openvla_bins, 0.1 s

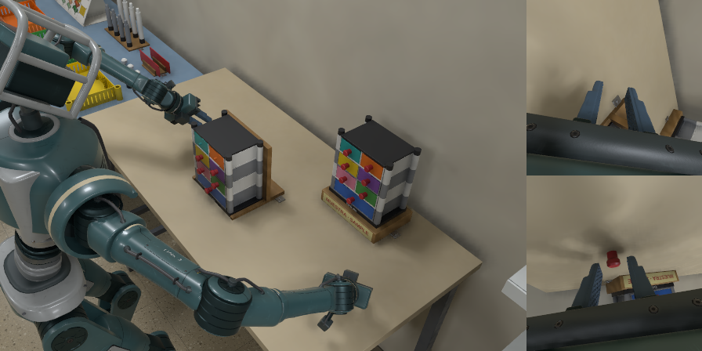R 219 274 1303, 29 9 95, -91 -29 30, 35. L -191 -170 1682, 60 35 72, 80 -32 -51, 31. Base. Camera 1088, 2 -75 -66

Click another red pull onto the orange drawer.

128 128 128 128 128 128 82 128 128 128 128 128 128 73 128 128 128
